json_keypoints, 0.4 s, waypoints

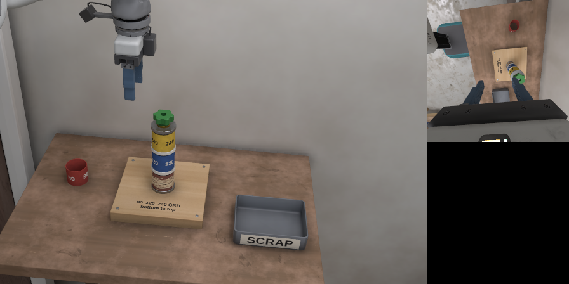R 524 -215 1141, 0 0 -100, 100 -2 0, 63. Camera -427 -406 1695, 81 2 -58, 6 -100 6
{"arm": {"points": [525.0, -215.5, 1261.0, 483.1, -214.4, 1141.3, 565.6, -216.4, 1140.8]}}

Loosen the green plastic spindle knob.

{"arm": {"points": [579.6, -254.3, 1217.8, 551.5, -224.9, 1097.6, 608.5, -284.6, 1098.0]}}
